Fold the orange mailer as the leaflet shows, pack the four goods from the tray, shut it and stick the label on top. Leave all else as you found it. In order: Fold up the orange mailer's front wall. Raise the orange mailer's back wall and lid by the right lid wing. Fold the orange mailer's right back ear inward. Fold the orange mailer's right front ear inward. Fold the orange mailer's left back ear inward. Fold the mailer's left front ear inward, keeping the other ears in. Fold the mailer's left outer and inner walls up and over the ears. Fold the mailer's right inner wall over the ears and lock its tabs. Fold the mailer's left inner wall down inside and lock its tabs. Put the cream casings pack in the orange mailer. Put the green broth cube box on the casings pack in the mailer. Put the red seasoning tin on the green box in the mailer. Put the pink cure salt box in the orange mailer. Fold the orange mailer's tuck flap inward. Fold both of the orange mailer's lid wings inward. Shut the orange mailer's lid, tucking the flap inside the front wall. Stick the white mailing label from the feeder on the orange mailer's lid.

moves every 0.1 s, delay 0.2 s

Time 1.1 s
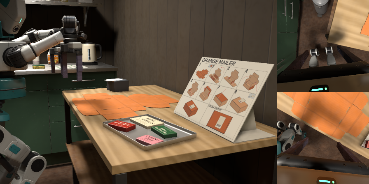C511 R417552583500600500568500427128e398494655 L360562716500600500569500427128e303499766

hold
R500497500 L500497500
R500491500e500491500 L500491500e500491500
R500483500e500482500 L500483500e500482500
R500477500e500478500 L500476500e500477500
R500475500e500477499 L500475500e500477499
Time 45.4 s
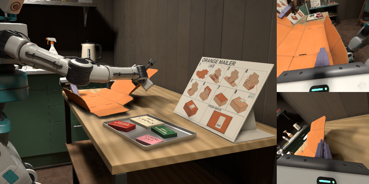C511 R501558611505526596571567478003e444535494 L410587637542549424412501452000e310535692

R480483491512494487500e483525489
R479485490511494487500e483525492
R478487490511494487500e483525495
R477489490511494487500e482525498
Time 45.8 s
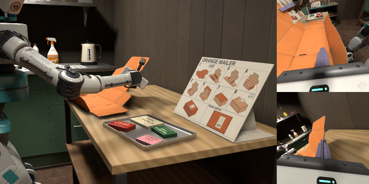C511 R493550607503507600584553494002e437545488 L410587637542549424412501452000e310535692

R477490489511493487500e483524501
R476491489510493486500e483524504
R476493489510493486500e483523506
R476495489510493486500
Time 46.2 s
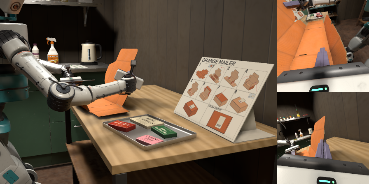C511 R484545601496491600594534507002e429556487 L410587637542549424412501452000e310535692

R476497490509493486500
R476498490509492486500e490514508
R476499490508492486500e491515512
R476501490508492485500
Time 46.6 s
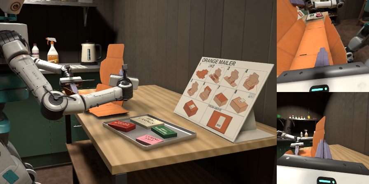C511 R474543596485479597598510518002e423563489 L410588636542549424412501452000e310535692

R476502490508492485500
R477504490507492485500
R477505491507492485500
R477507491506493485500
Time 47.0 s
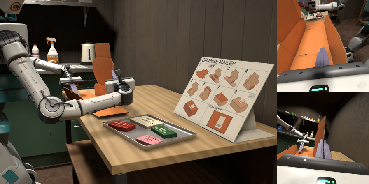C511 R465544590470473591595485526002e420567492 L410588636542549424412501452000e310535692

R477509491506493484500
R477510491506492484500
R478511492505492484500e503498502
R479512492505493483500
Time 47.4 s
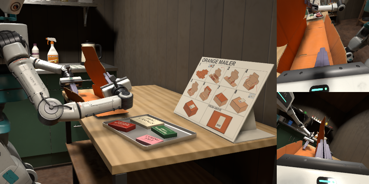C511 R456547585456472586586460531002e418569494 L410588636542549424412501452000e310535692

R479514492505493483500
R480515493504494483500
R480516494504494483500e503496497
R481517494504494483500e503495495
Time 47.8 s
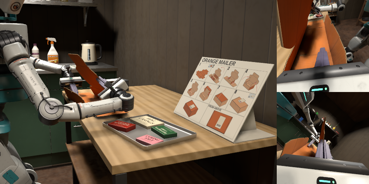C511 R448552580443478580570437533002e418569494 L410588636542549424412501452000e310535692

R482519494503495483500
R483520495503495482500
R485519496503495483500
R490513499501497490500
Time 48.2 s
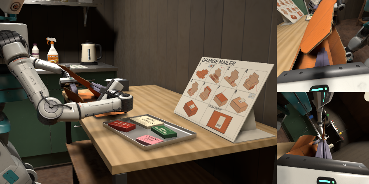C511 R441560576434489575549419531002e418568492 L410588637542549424412501453000e310535692

R495507502499498497500
hold
hold
hold
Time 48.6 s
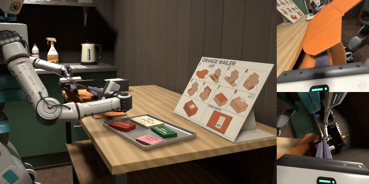C511 R439562575433494574541414530002e418568491 L410588637542549424412501453000e310535692

hold
hold
hold
hold
hold
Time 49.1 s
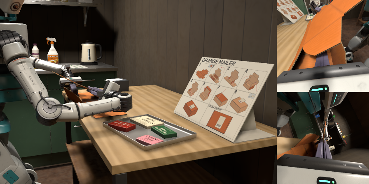C511 R439563575433494574541414530002e418568491 L410588637542549424412501452000e310535692

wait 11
R499501504498499502500
R504494507497500508500
R510486510495501515500
R514483512495503518500
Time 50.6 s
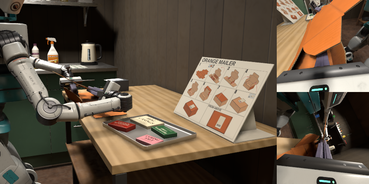C511 R440561576433492574545416531002e418568491 L410588637542549424412501452000e310535692

R515483512495504519500
R517483513494504519500
R518484513494504519500
R519486514494505519500e502498499
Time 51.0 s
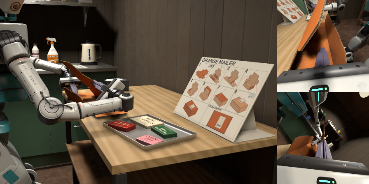C511 R446554580441481578567434534002e419568493 L410588637542549424412501452000e310535692

R519487514494505518500
R520488514494505518500
R521489514493506518500
R521490515493506518500
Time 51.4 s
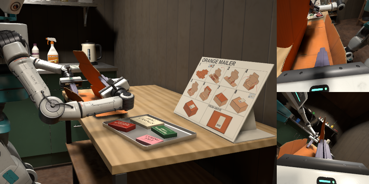C511 R455548584453474584584457533002e420567493 L410588637542549424412501452000e310535692

R522492515493506517500
R523494515492506517500
R523495515492506517500e505494495 L501504498502500502500
R523497515491507517500 L505492497508500505500e510484505
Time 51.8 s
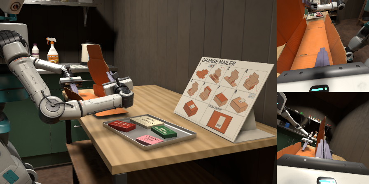C511 R464544590468473591594483529002e420566492 L410588637542549424412501452000e310535692

R523499514491507516500 L509480495513499509510e516471508
R523501513491506516500 L511477496512495511508
R522502512491506515528 L509486499508491512512
R514502508494504509500 L508491500505489513500
